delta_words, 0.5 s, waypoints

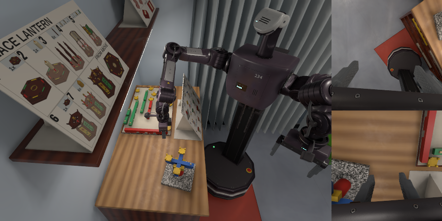R -35 831 671, 1 100 -1, 0 1 100, 47. L 418 572 322, 0 100 -1, -71 1 70, 110. Base. Camera 1806, -2 69 72, 100 3 0

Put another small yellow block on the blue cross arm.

R left 3 down 42 away 192 ccw 21 close 2 L right 0 tipaway 0 B500500500
